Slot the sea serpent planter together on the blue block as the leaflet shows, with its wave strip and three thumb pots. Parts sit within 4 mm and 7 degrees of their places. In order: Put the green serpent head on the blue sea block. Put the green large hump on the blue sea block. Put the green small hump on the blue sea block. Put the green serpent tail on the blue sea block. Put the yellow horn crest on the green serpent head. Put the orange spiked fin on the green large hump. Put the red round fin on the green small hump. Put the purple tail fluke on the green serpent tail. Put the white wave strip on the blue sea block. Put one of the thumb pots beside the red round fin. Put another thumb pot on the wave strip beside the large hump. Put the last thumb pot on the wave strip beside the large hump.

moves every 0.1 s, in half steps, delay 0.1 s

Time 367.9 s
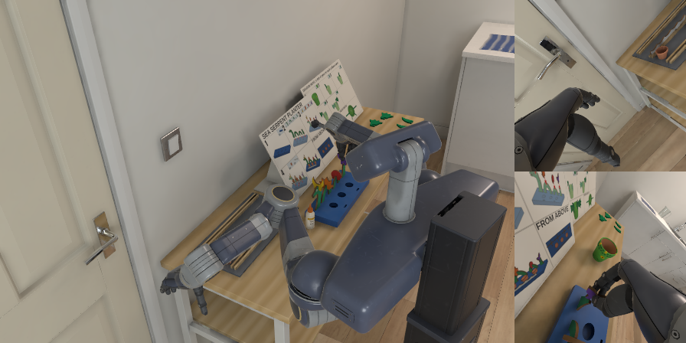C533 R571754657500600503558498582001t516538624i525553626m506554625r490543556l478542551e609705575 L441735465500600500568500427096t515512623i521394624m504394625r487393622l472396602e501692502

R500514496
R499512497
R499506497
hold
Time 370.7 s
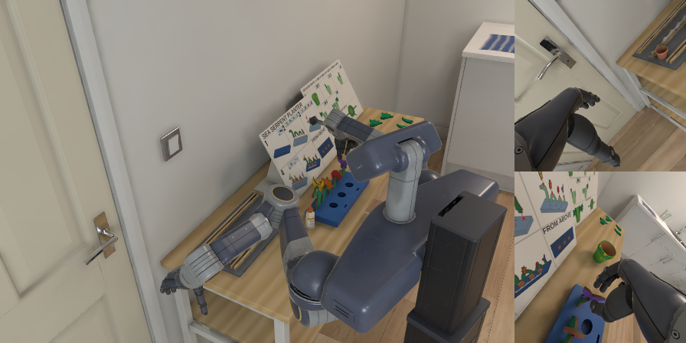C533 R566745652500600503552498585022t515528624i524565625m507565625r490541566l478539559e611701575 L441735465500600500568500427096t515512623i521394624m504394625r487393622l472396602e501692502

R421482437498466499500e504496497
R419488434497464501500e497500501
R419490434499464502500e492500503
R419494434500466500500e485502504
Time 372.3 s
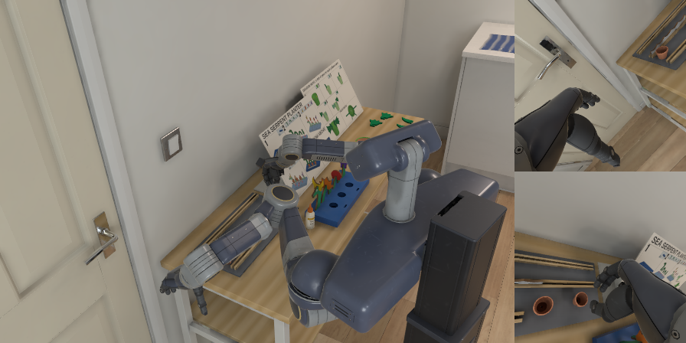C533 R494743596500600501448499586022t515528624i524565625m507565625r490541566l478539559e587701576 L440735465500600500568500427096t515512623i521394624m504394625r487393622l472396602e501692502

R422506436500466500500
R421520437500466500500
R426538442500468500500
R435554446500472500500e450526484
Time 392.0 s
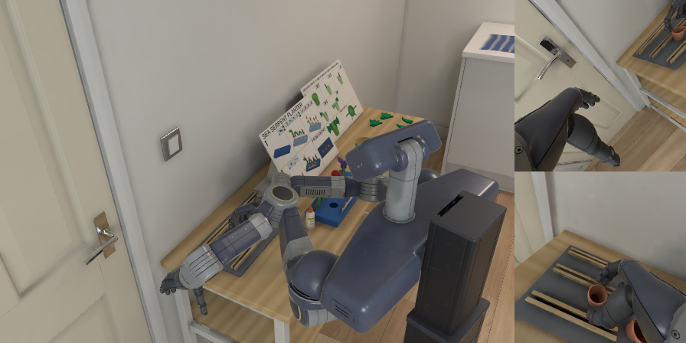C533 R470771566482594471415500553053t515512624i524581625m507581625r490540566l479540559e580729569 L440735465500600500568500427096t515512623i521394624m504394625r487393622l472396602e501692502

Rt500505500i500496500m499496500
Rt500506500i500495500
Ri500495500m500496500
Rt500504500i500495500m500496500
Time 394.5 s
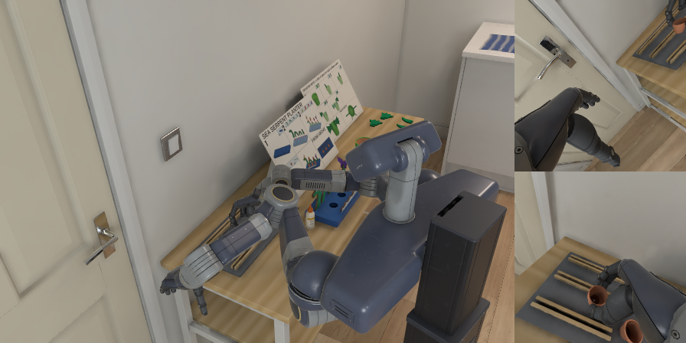C533 R470763566482594471415500553033t515522624i524569625m506570624r490541557l478541552e580725571 L440735465500600500568500427096t515512623i521394624m504394625r487393622l472396602e501692502

hold
R503476499r500501499l500500499
R503448499
R501422498e493460510
R501406498e488450510
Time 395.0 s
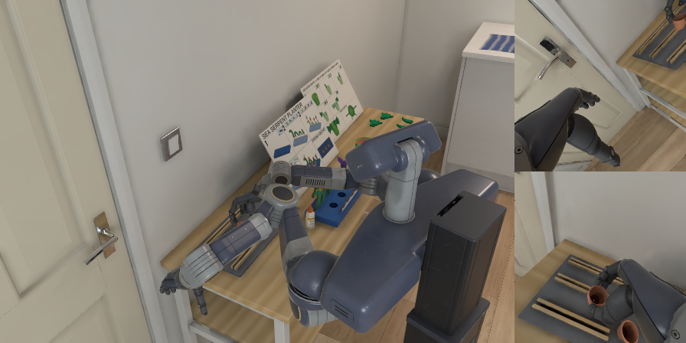C533 R470755567482594471415500553033t515522624i524569625m506570624r490542556l478542551e579720572 L440735465500600500568500427096t515512623i521394624m504394625r487393622l472396602e501692502

R508400506500504500500e493446510
R519406516500510500500e506450510
R540432537500520500500e526464510
R556462558498530499500e542482509
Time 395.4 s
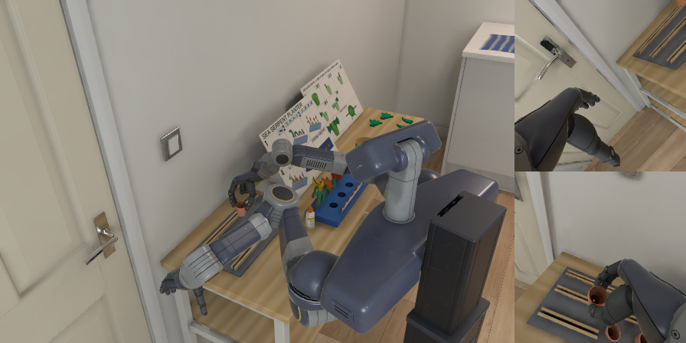C533 R473735569480594473418500558033t515522624i524569625m506570624r490542556l478542551e581709575 L440735465500600500568500427096t515512623i521394624m504394625r487393622l472396602e501692502

R565484567498534499500e552492507
R567496568500536500500e551498505
R565500567501536498500e552496503
R563500566501536498500
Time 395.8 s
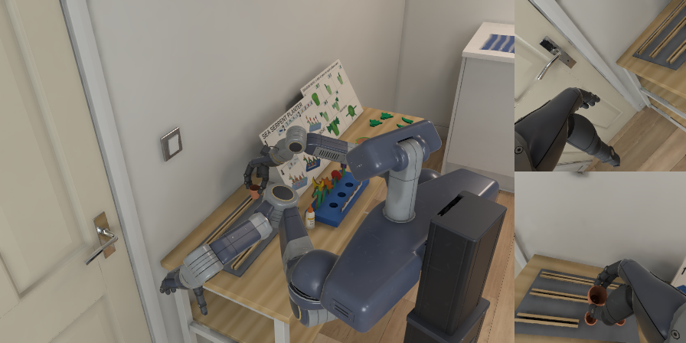C533 R487732585474594478437500577033t515522624i524569625m506570624r490542556l478542551e594708576 L440735465500600500568500427096t515512623i521394624m504394625r487393622l472396602e501692502

R563498566501534498500
R564498565501534498500e541498498
R566498565501536498500e539496497
R570498563500536500500e538496496
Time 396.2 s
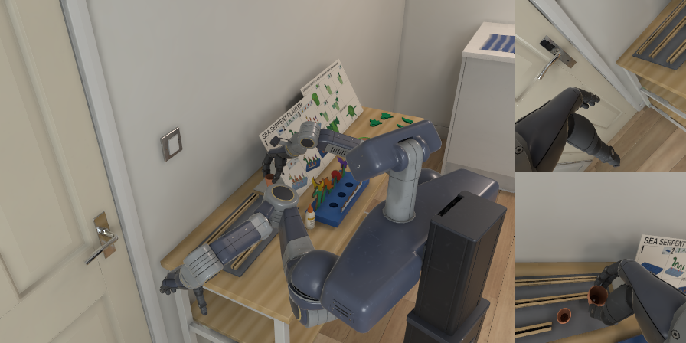C533 R500732600470594486460501591033t515522624i524569625m506570624r490542556l478542551e603708576 L440735465500600500568500427096t515512623i521394624m504394625r487393622l472396602e501692502

R574498558500536500500e543496494
R580498555501536498500e544496492
R588498547501534498500e547498490
R592498540501532498500e551500487
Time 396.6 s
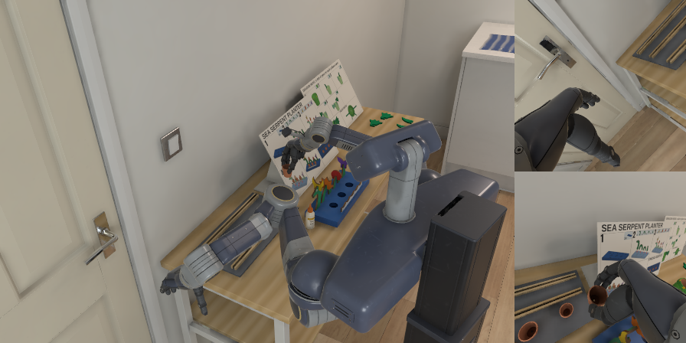C533 R517732614467594495486501599033t515522624i524569625m506570624r490542556l478542551e614707574 L440735465500600500568500427096t515512623i521394624m504394625r487393622l472396602e501692502

R593498536499532497500e547502485
R595498537498534499500e545498484
R593498536500534500500
R593498536501532498500
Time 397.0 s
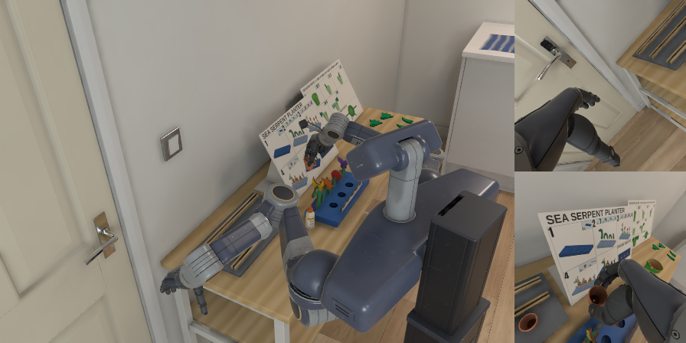C533 R538732624467594503512501599033t515522624i524569625m506570624r490542556l478542551e625707570 L441735465500600500568500427096t515512623i521394624m504394625r487393622l472396602e501692502

R593498536501532498500e535496483
R595500537498532499500e536496482
R595500537498532499500e530496484
R592506536501532498500
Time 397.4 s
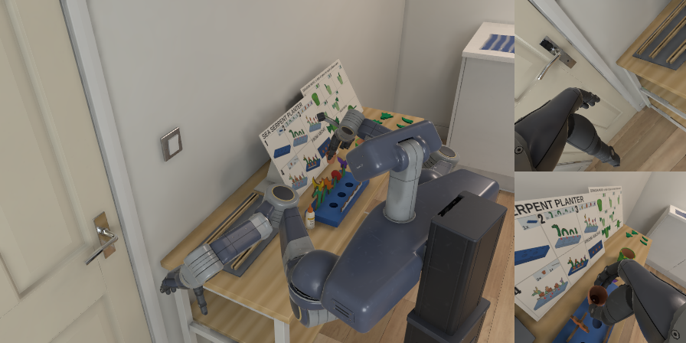C533 R559732633469595510536502593033t515522624i524569625m506570624r490542556l478542551e633707566 L441735465500600500568500427096t515512623i521394624m504394625r487393622l472396602e501692502

R577532529501528498500
R558562522500522500500
R532584511e509542486
R510594503501504498500e503544488
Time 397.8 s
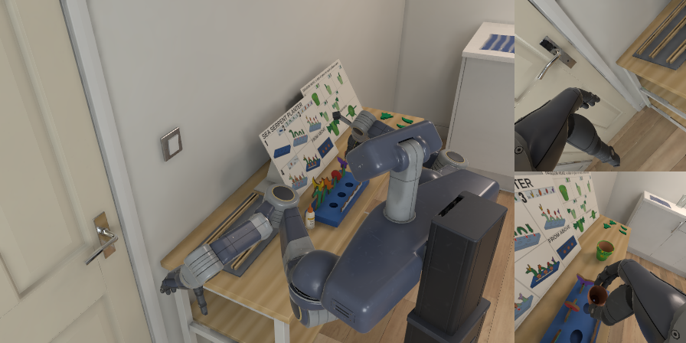C533 R575742640472595515553502585033t515522624i524569625m506570624r490542556l478542551e637714562 L441735465500600500568500427096t515512623i521394624m504394625r487393622l472396602e501692502

R501586498e498544490
R497570496e497536492
R499550497e499524493
R501532498
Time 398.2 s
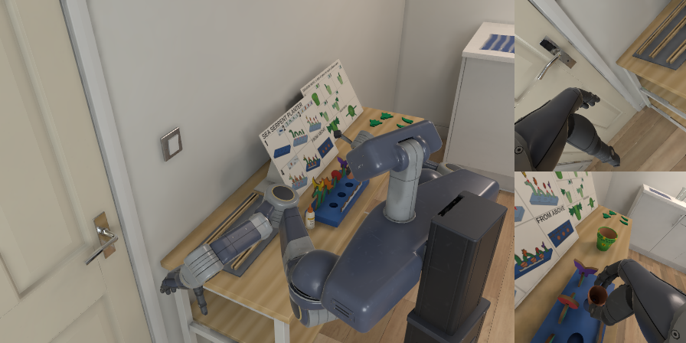C533 R575760640473595516553501585033t515522624i524569625m506570624r490542556l478542551e637721560 L440735465500600500568500427096t515512623i521394624m504394625r487393622l472396602e501692502

R500516496
hold
R499498497
hold
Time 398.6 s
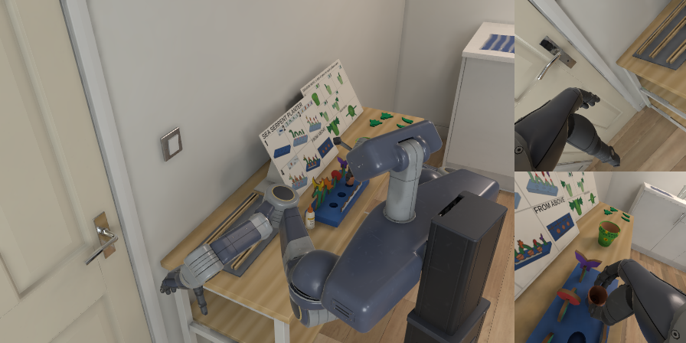C533 R575763640473595516553501585033t515522624i524569625m506570624r490542556l478542551e637723560 L441735465500600500568500427096t515512623i521394624m504394625r487393622l472396602e501692502

hold
hold
R499496497
Rt503515497i498491498m500494499r500501500
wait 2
R499502497
R499510497
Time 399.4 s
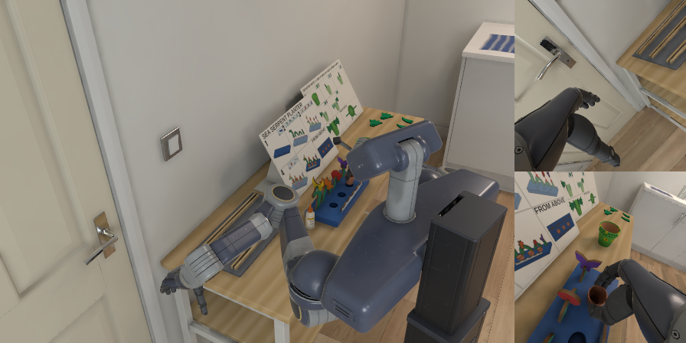C533 R575763640473595516553501585033t517521624i523569625m506570625r490543556l478542551e636723560 L441735465500600500568500427096t515512623i521394624m504394625r487393622l472396602e501692502

R499514497
R499512497
R499512497
R499512497t500515497
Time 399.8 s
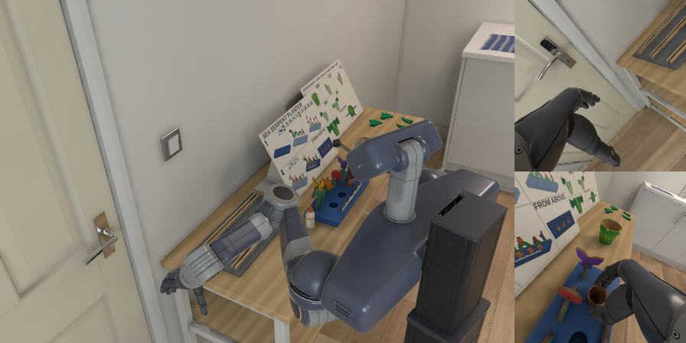C533 R575767640473595516553501585033t517521624i523569625m506570625r490543556l478542551e636725560 L441735465500600500568500427096t515512623i521394624m504394625r487393622l472396602e501692502

R501512498
R501510498
R501506498
hold
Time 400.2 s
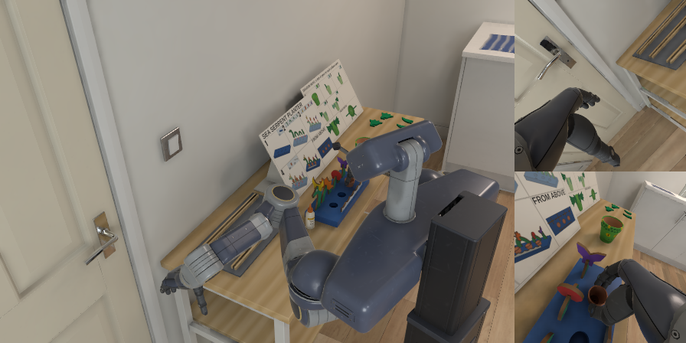C533 R575770640473595516553501585033t516521624i523569625m506570625r490543556l478542551e636726559 L441735465500600500568500427096t515512623i521394624m504394625r487393622l472396602e501692502

hold
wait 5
Rt500508499i500496499m500497499
Rt499500500i500499500m500499500
Rt500499500i500502500m500502500
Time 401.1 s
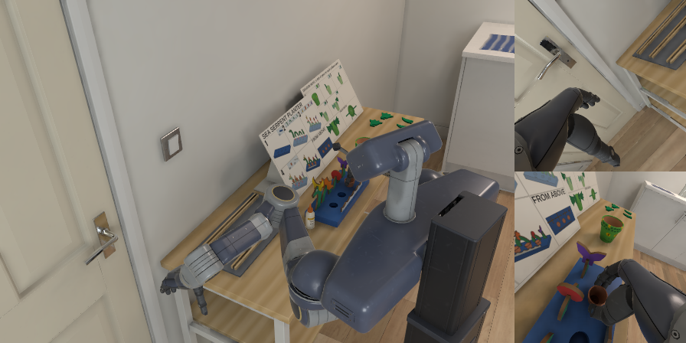C533 R575770640473595516553501585033t516521624i523569625m506570625r490543556l478542551e636726559 L441735465500600500568500427096t515512623i521394624m504394625r487393622l472396602e501692502

Rt500498500i500503500m500503500
Rt500497500i500504500m500504500
Rt500496500i500506500m500505500r500499502l500499501
Rt500497500r500500504l501498505
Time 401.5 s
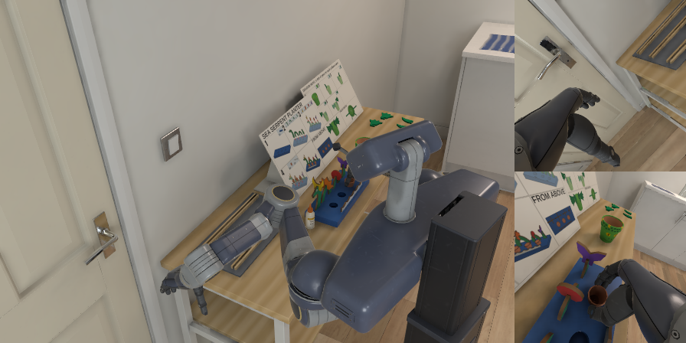C533 R575770640473595516553501585040t515518624i524572626m507573625r490543556l478542551e636726559 L441735465500600500568500427096t515512623i521394624m504394625r487393622l472396602e501692502

Rt500499500r500499504l500499504
Rr500498506l501498504
Rr500498505l501499504
Rr500499504l501499504
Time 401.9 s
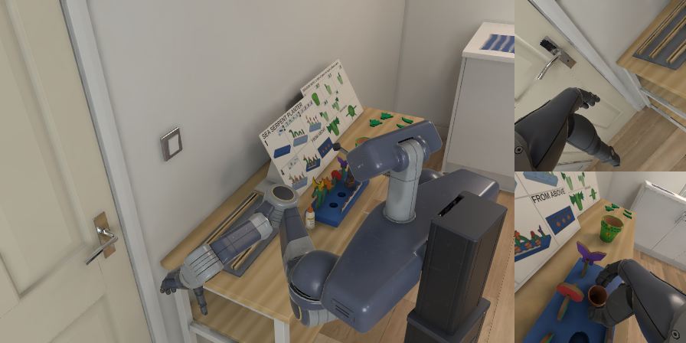C533 R575770640473595516553501585045t515516624i523576626m507576625r490541562l478539556e636726559 L441735465500600500568500427096t515512623i521394624m504394625r487393622l472396602e501692502

hold
Rr500500502
Rl500500501
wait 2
R499474497
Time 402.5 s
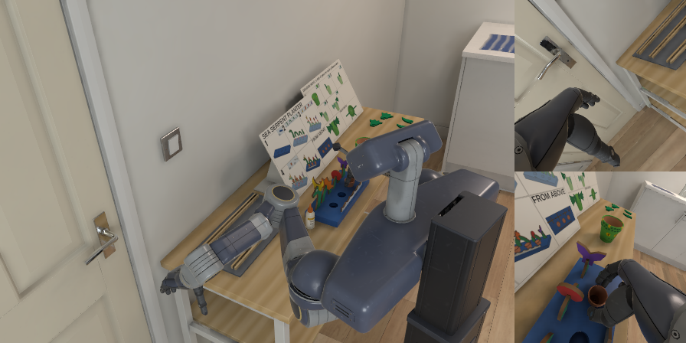C533 R575770640473595516553501585045t515516624i523576626m507576625r490540566l479539559e636726559 L441735465500600500568500427096t515512623i521394624m504394625r487393622l472396602e501692502

R499450497t500497500i500504500m500504500e502472510
R493436492500498500500e504464511
R485428486500496500500m500504500e498466513
R470418479500494500500e491462518
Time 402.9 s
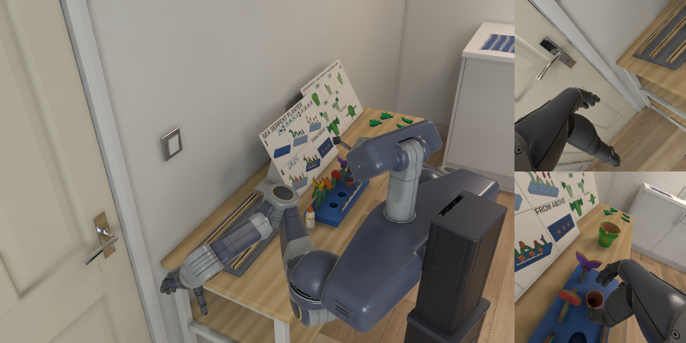C533 R574759639472595516553501585051t515514624i523580626m507580625r490540566l479539559e636720561 L441735465500600500568500427096t515512623i521394624m504394625r487393622l472396602e501692502

R458412473500494500500t500499500e485458522
R452410470500492500500e481458522
R445414471500488500500e473454524
R429438481502482501500e463466526
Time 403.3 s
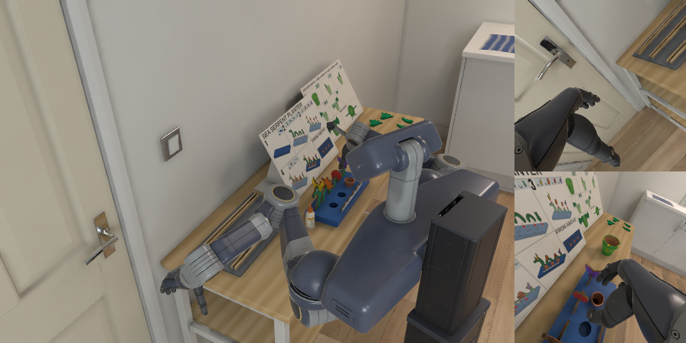C533 R565740634472595514548501588053t515513624i523580626m507581625r490540566l479539559e632710566 L440735465500600500568500427096t515512623i521394624m504394625r487393622l472396602e501692502

R410462488502476501500e451482527
R402482481501474503500e448492526
R404494469501476503500e449494522
R411500450502482501500e451498518
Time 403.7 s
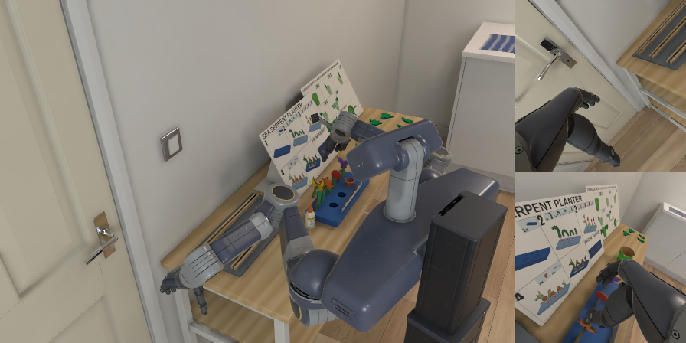C533 R545733630469594510532501595053t515513624i523580626m507581625r490540566l479539559e622707571 L440735465500600500568500427096t515512623i521394624m504394625r487393622l472396602e501692502

R417498433502488501500e452496517
R423498425500490500500e453498515
R425498426500490500500e446498514
R422498427500490500500e440496513
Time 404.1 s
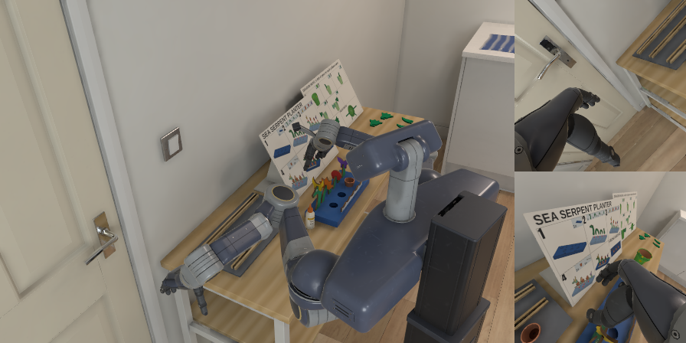C533 R527733615468594507522500598053t515513624i523580626m507581625r490540566l479539559e611706574 L441735465500600500568500427096t515512623i521394624m504394625r487393622l472396602e501692502

R423500425500490500500e437492511
R423500425500492500500e431494509
R424504428499492502500e429500505
R428522434499490502500e433506501
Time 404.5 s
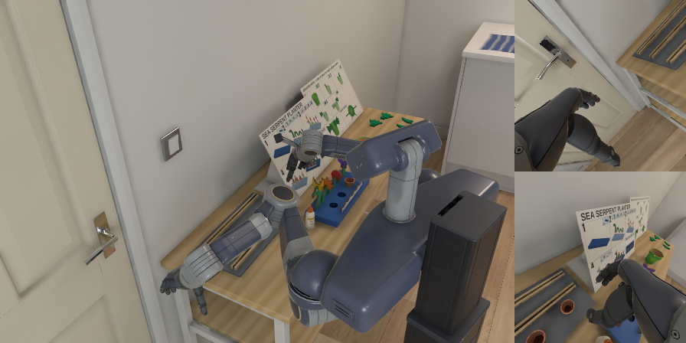C533 R510734599467594505515500599053t515513624i523580626m507581625r490540566l479539559e596705576 L440735465500600500568500427096t515512623i521394624m504394625r487393622l472396602e501692502

R433544441502490501500e439516497
R443568452502490501500e450532493
R453584464500492500500e466542492
R460586472499494502500e469544490
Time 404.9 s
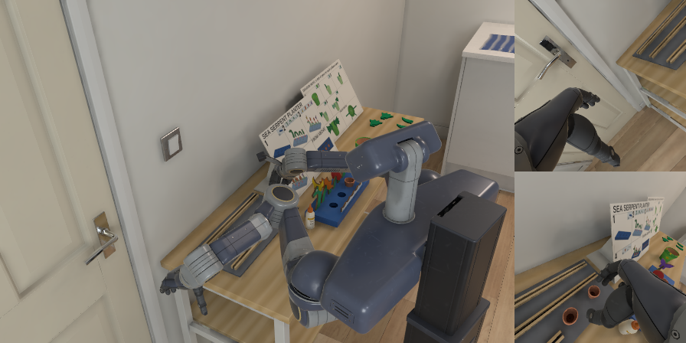C533 R496745587466594503508500600053t515513624i523580626m507581625r490540566l479539559e585711575 L440735465500600500568500427096t515512623i521394624m504394625r487393622l472396602e501692502

R465578476499494502500e474540490
R476556481500494500500
R486534487
R493516492
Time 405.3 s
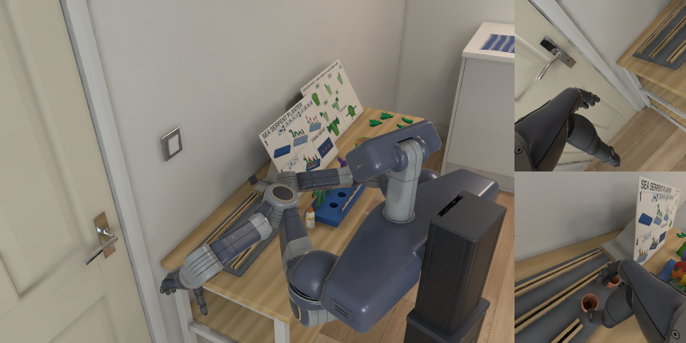C533 R489761583466594501504500600053t515513624i523580626m507581625r490540566l479539559e581718573 L440735465500600500568500427096t515512623i521394624m504394625r487393622l472396602e501692502

hold
hold
hold
R503518499
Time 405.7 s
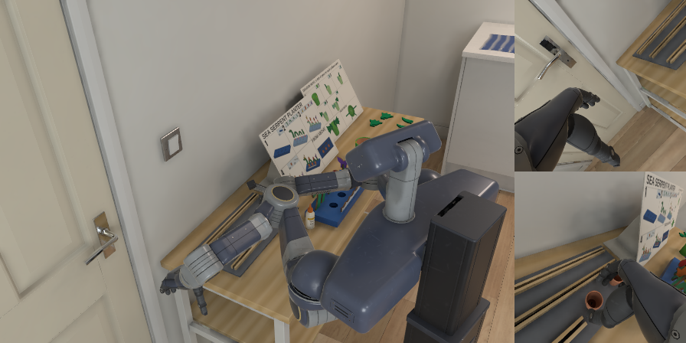C533 R488762582466594501504500600053t515513624i523580626m507581625r490540566l479539559e580718573 L440735465500600500568500427096t515512623i521394624m504394625r487393622l472396602e501692502

R504536497
R504538497
R503530499e504512497
R500516500e500500500
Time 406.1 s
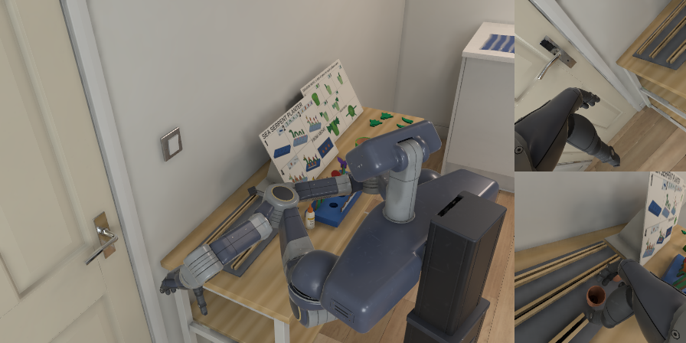C533 R488770582466594501504500600053t515513624i523580626m507581625r490540566l479539559e581722572 L440735465500600500568500427096t515512623i521394624m504394625r487393622l472396602e501692502

hold
hold
Rt500505500i500496500m500496500
Ri500495500m500495500
Rt500505500i500495500m500495500
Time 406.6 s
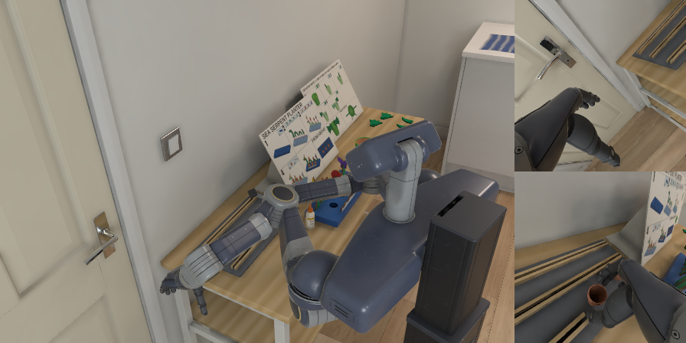C533 R488770582466594501504500600049t515515624i523579626m507579625r490540566l479539559e581722572 L440735465500600500568500427096t515512623i521394624m504394625r487393622l472396602e501692502

Rt500504500i500495500m500495500
Rt500504500i500494500m500495500
Rt500504500i500494500m500495500
Rt500504500i500494500m500495500
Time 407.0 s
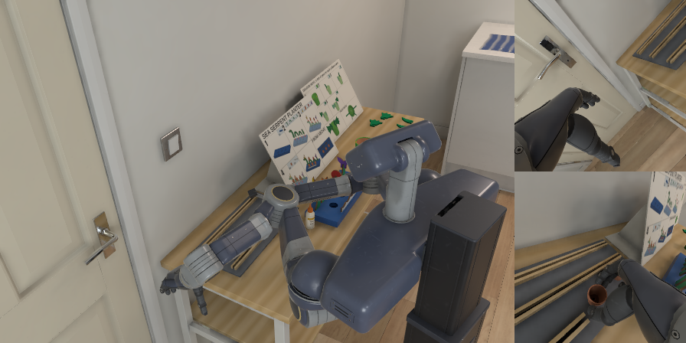C533 R488770582466594501504500600037t515520624i523572626m507573625r490540566l479539559e581722572 L440735465500600500568500427096t515512623i521394624m504394625r487393622l472396602e501692502

Rt500499500i500499500m500495500
Rt500503499i500498499m500499499
Rt500510498i500496499m500498499r500500498l500501498
Rt501516497i499493498m500496498r500500497l501500497
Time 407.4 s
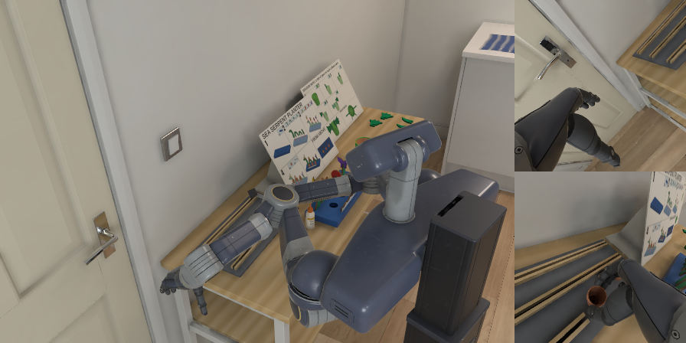C533 R488770582466594501504500600035t515520624i524569625m507571625r490540566l479539559e581722572 L440735465500600500568500427096t515512623i521394624m504394625r487393622l472396602e501692502

Rt501511498i499495499m500496499l501501497
Ri499493499m499495499r500500497l501501497
Rt501511498r500500497
Rl500500498
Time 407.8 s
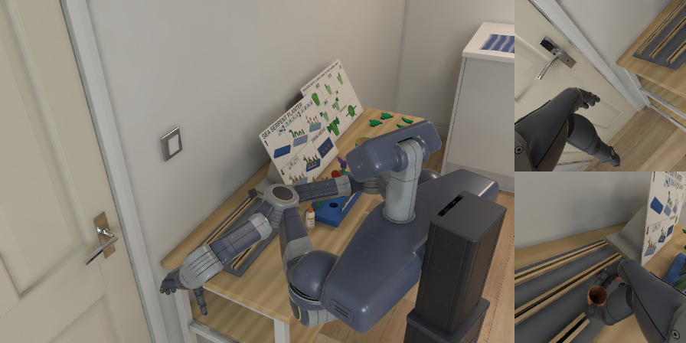C533 R488770582466594501504500600033t515522624i524569626m506570625r490541562l479540555e581722572 L440735465500600500568500427096t515512623i521394624m504394625r487393622l472396602e501692502

Rm500495498r500500497l500500498
Rt501512498i499493498l500500498
R501496498r500501497l500501498
R501480498r500501497l500501498
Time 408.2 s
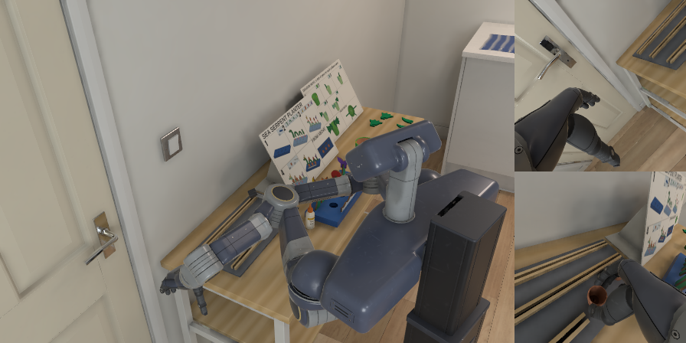C533 R488770582466594501504500600033t515521624i524569625m506570625r490541559l479540553e581722572 L440735465500600500568500427096t515512623i521394624m504394625r487393622l472396602e501692502

R501462498t501513498m500495499
R503460499t501514497r499501498l500501499
R501468498i499493498l500501499
R501484498
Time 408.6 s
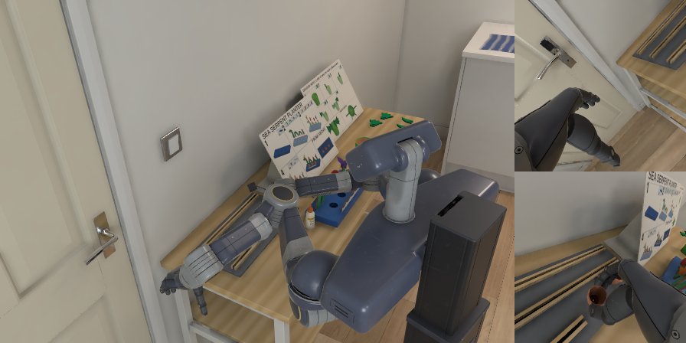C533 R488763582466594501504500600033t515522624i524569625m506570625r490542556l478542551e581719573 L440735465500600500568500427096t515512623i521394624m504394625r487393622l472396602e501692502

R501494498i499492498m500494498r500501499
Rt502514497m500493498
R501498498
R501494498t502515497
R501474498
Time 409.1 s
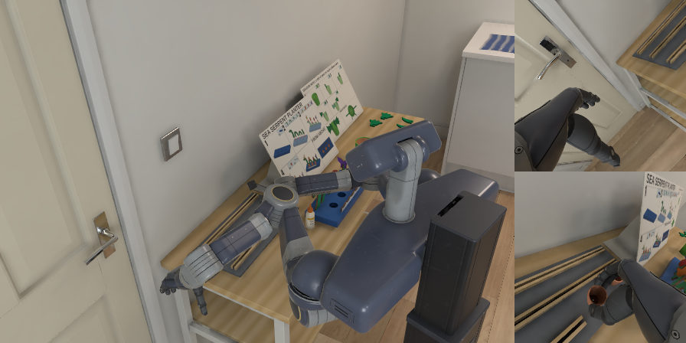C533 R488762582466594501504500600033t515522624i524569625m506570625r490543556l478542551e581718573 L440735465500600500568500427096t515512623i521394624m504394625r487393622l472396602e501692502

R501450498e497472505
R501426498e497460507
R503406499e497454507
R509400504e499452506
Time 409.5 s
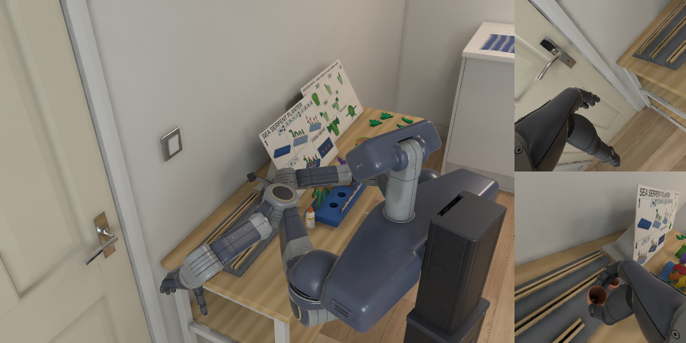C533 R488750583466594501504500600033t515522624i524569625m506570625r490543556l478542551e580711574 L440735465500600500568500427096t515512623i521394624m504394625r487393622l472396602e501692502

R522406515e513456506
R546434533500504500500e540472508
R569464551500506500500e565488509
R580484563499506497500e573500506
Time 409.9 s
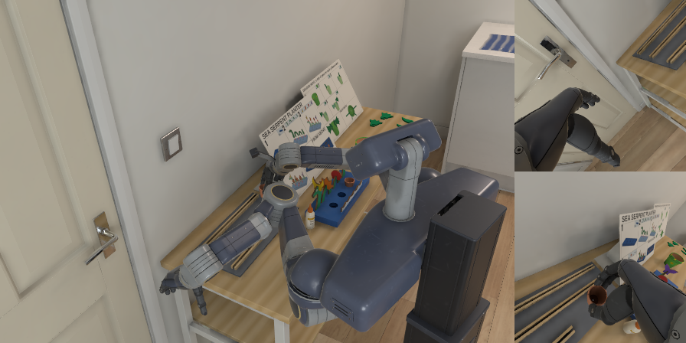C533 R496733588466594502506500600033t515522624i524569625m506570625r490543556l478542551e588704576 L440735465500600500568500427096t515512623i521394624m504394625r487393622l472396602e501692502

R582494564499506497500e577506502
R583498563e575510496
R583498563501506498500e572508493
R581498562501506498500e570506489
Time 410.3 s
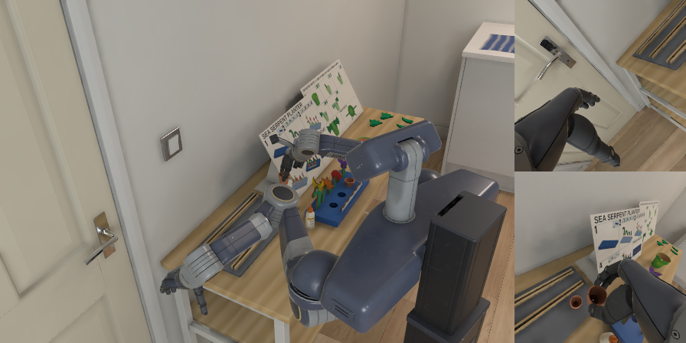C533 R514732603468595503510500600033t515522624i524569625m506570625r490543556l478542551e605705575 L440735465500600500568500427096t515512623i521394624m504394625r487393622l472396602e501692502

R580498563500506500500e564508487
R583500563499508497500e561506485
R585498559499508497500e553506483
R588496547501508498500e554508480
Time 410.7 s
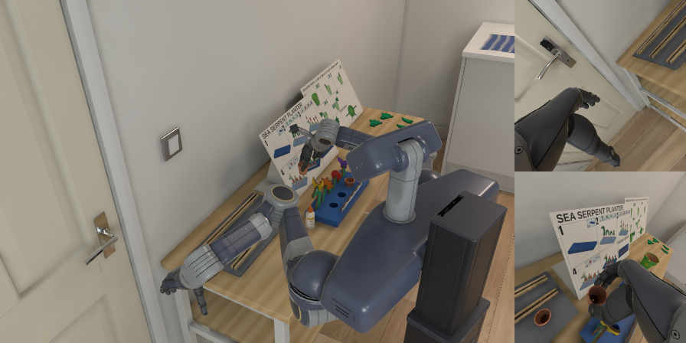C533 R532732617469595504515501599033t515522624i524569625m506570625r490543556l478542551e619707572 L441735465500600500568500427096t515512623i521394624m504394625r487393622l472396602e501692502

R595498533501510498500e559506475
R599500515499514497500e560506472
R598506503500514496500e560508467
R586532497500512496500e552522465
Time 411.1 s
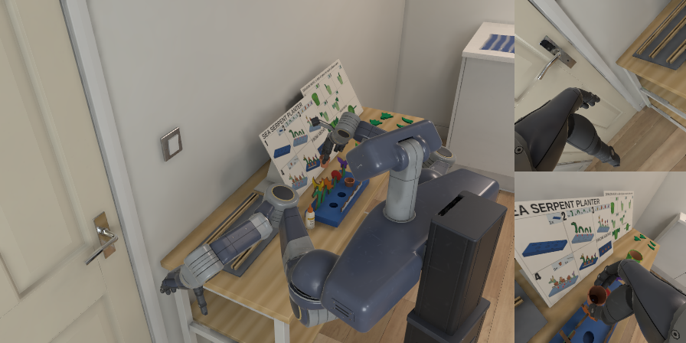C533 R553732624471596506523501597033t515522624i524569625m506570625r490543556l478542551e633708566 L441735465500600500568500427096t515512623i521394624m504394625r487393622l472396602e501692502

R567560495499510497500e543534466
R538584496498506499500
R512594497
R499588497e500546487
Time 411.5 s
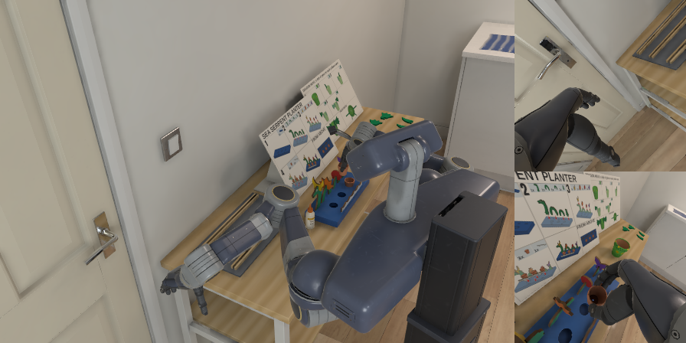C533 R565747624473596507529501596033t515522624i524569625m506570625r490543556l478542551e640719559 L441735465500600500568500427096t515512623i521394624m504394625r487393622l472396602e501692502

R499572497e499534488
R502552496e497526492
R502534496
R499516497t500515497
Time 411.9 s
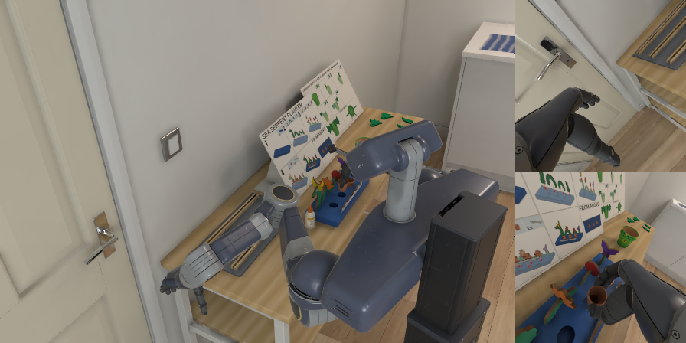C533 R565762624473596507529501596033t515522624i524569625m506570625r490543556l478542551e640725557 L441735465500600500568500427096t515512623i521394624m504394625r487393622l472396602e501692502

hold
hold
hold
hold
